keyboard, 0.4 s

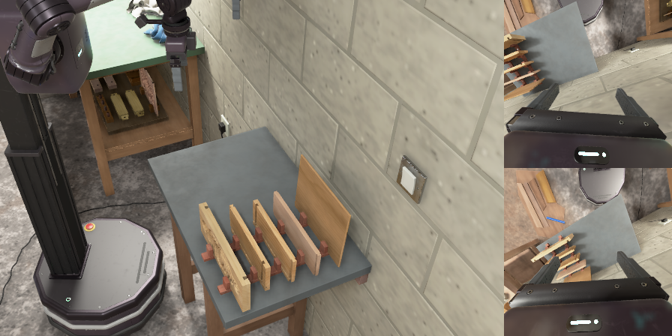R -184 790 1242, 0 100 0, 1 0 100, 110. L -43 757 1565, 0 100 0, 1 0 100, 110. Base. Camera 1286, 0 67 74, 100 0 0

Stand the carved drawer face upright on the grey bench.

L> d1 B 20 -103 13.9
